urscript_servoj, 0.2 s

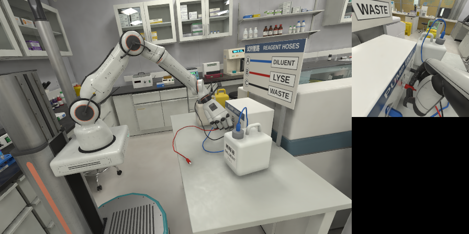R joints -14 40 94 138 -55 -11, 759 25 65, 45 8 -89, -1 -100 -9, 0, tips 26 51 154, 26 80 156, 9 64 89, -15 61 80, -32 59 72. Torso joints 519. Base. Camera 370 -725 495, 11 92 -38, 98 -17 -11
servoj([-0.2408, 0.6972, 1.6344, 2.4103, -0.9523, -0.1834])
rq_move(255)
set_thumb([0.026, 0.051, 0.154])
set_index([0.026, 0.080, 0.156])
set_middle([0.009, 0.064, 0.089])
set_ring([-0.015, 0.061, 0.080])
set_little([-0.032, 0.059, 0.072])
set_torso([0.519])
set_base([0.000, 0.000, 0.0000])

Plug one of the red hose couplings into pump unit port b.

servoj([-0.2386, 0.7076, 1.6162, 2.4155, -0.9541, -0.1926])
set_thumb([0.028, 0.064, 0.148])
set_index([0.029, 0.066, 0.149])
set_ring([-0.014, 0.061, 0.080])
set_little([-0.031, 0.059, 0.072])
set_base([0.000, 0.000, 0.0002])
